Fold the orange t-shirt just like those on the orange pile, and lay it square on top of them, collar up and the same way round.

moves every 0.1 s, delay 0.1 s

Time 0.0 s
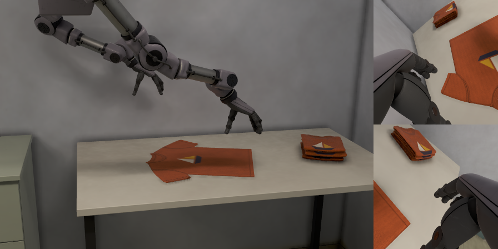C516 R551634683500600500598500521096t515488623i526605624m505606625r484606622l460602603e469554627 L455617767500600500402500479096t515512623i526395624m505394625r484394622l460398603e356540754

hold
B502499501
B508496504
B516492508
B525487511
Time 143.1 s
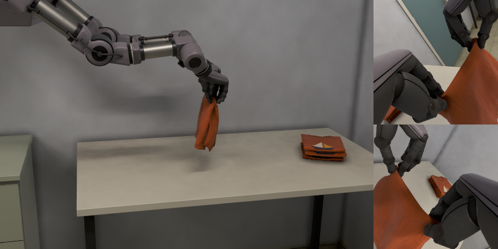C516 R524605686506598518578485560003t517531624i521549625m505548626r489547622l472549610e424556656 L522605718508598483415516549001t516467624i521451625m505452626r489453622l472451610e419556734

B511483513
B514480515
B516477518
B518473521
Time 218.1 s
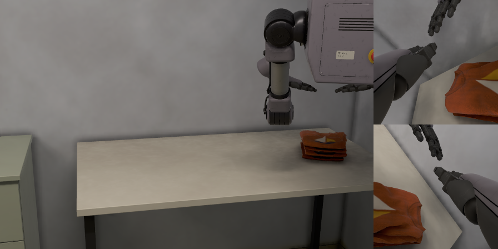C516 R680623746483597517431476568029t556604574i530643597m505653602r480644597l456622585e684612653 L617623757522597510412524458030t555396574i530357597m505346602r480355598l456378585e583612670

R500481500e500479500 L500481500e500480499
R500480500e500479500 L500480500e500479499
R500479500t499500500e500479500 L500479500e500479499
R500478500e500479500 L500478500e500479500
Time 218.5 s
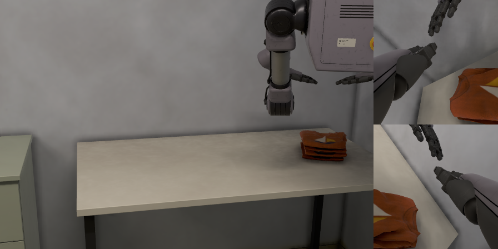C516 R680614746483597517431476568029t557604574i530643597m505653602r480644597l456622585e684603653 L617614757522597510412524458030t555396574i530357597m505346602r480355598l456378585e583603670

R500480500e500479500 L500480500e500479499
R500480500e500479500 L500480500e500479499
R500480500e500479500 L500480500e500479499
R500479500e500479500 L500479500e500479500
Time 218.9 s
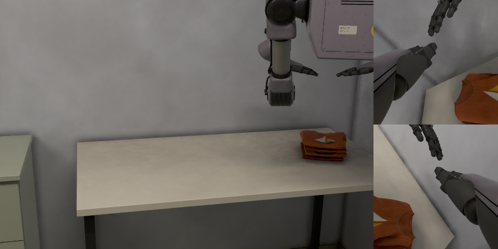C516 R680605746483597517431476568029t555604574i530643597m505653602r480644597l456622585e684594653 L617605757522597510412524458030t555396574i530357597m505346602r480355598l456378585e583594670

R500479500e500479500 L500479500e500479500
R500479500e500479500 L500479500e500479500
R500480500e500479500 L500480500e500479499
R500484500e500480498 L500484500e500480498
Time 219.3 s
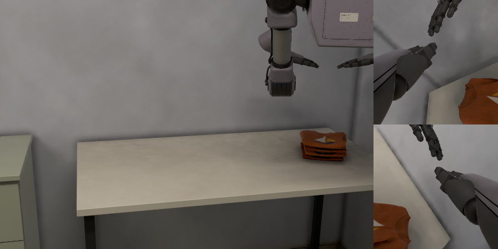C516 R680596746483597517431476568029t555604574i530643597m505653602r480644597l456622585e684585653 L617596757522597510412524458030t555396574i530357597m505346602r480355598l456378585e583585670

R500491500e500486498 L500491500e500486498
hold
hold
hold
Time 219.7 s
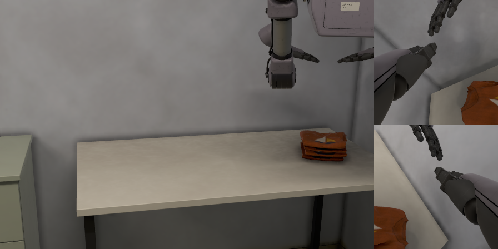C516 R680592747483597517431476568029t555604574i530643597m505653602r480644597l456622585e683579653 L617592757522597510412524458030t555396574i530357597m505346602r480355598l456378585e583579669

hold
R500499500
L500499500t501500500
Lt513509505i499505506m500503502
Lt523535522i498517516m500515512r501507507l500501502
Lt511565540i497525521m500531519r502516513l501504505
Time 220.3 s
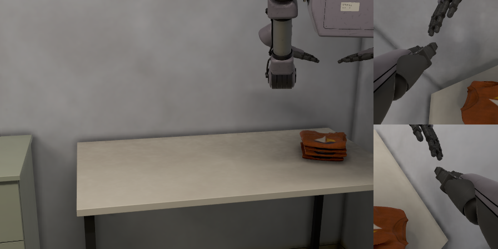C516 R680592746483597517431476568029t555604574i530643597m505653602r480644597l456622585e684579653 L617592757522597510412524458030t558398575i530358598m505347603r480355598l456378585e583579669

Lt475587546i496531521m500532517r503525518l502510511
Lt445583530m500529510r503531517l504518515
Lm500519505r502522511
Lt468526500m500511502r501513505
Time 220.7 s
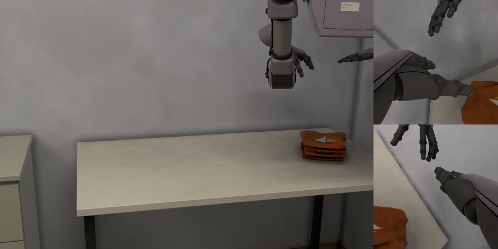C516 R680592746483597517431476568029t555604574i530643597m505653602r480644597l456622585e684579653 L617592757522597510412524458082t550483624i526390623m505383623r483380616l458388596e583579669

Lt485512497l501504503
Ll500501501
Rt512491506i499494507m500497503r500500501 Ll500501501
Rt523465522i498487513m500489510r501494507l500498502
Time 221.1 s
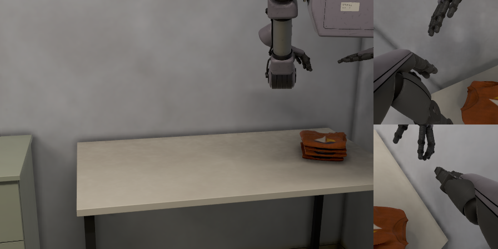C516 R680592746483597517431476568029t555604574i530643597m505653602r480644597l456622585e684579653 L617592757522597510412524458096t516511623i526396625m505393625r484393621l460397603e583579669

Rt513435540i497472523m500474519r502485513l501496505
Rt477413545i497472520m500462519r503475519l502490511
Rt444418530m500466512r503474516l504483515
Rt446443511i499487506m500478504r502479511
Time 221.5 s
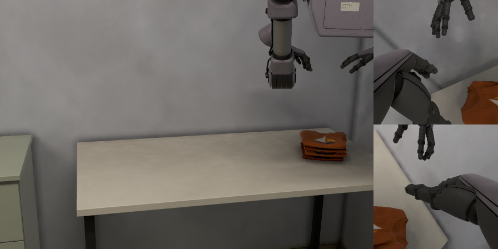C516 R680592746483597517431476568063t572546612i527619618m505628621r481630610l457618590e684579653 L617592757522597510412524458096t516512623i526396625m505393625r484393621l460398603e583579669

Rt470470499m500491501r501486505
Rt487487497r501492502l501497502
Rt494496499i500498501
hold
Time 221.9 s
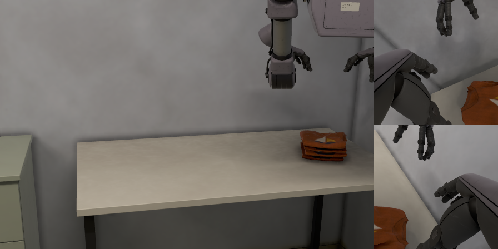C516 R680592746483597517431476568096t520489623i526606624m505606625r484608621l460602603e684579653 L617592757522597510412524458096t516512623i526396625m505393625r484393621l460398603e583579669

Rt498500500
hold
hold
hold
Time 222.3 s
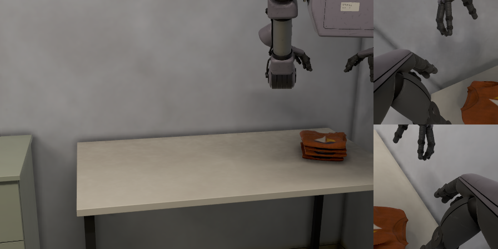C516 R680592746483597517431476568096t515488623i526605624m505606625r484606621l460602603e684579653 L617592757522597510412524458096t516512623i526396625m505393625r484393621l460398603e583579669

hold
hold
hold
hold
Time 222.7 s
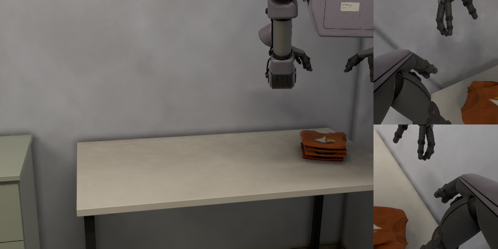C516 R680592746483597517431476568096t515488623i526605624m505606625r484606621l460602603e684579653 L617592757522597510412524458096t516512623i526396625m505393625r484393621l460398603e583579669

done
